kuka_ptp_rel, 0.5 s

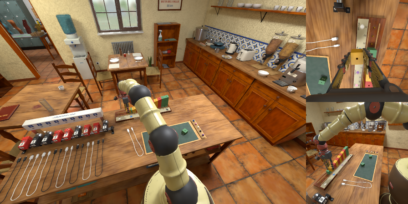R joints 9 43 21 56 0 61 97, 773 -115 156, -2 1 -100, 96 -28 -2, 39. Torso joints 250. Base. Camera 47 139 946, 57 -45 -69, -61 -79 0

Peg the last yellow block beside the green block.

PTP_REL {A1 -0.89, A2 19.12, A3 -8.98, A4 -18.59, A5 0.00, A6 8.34, A7 6.97}
GRIP(0.0)
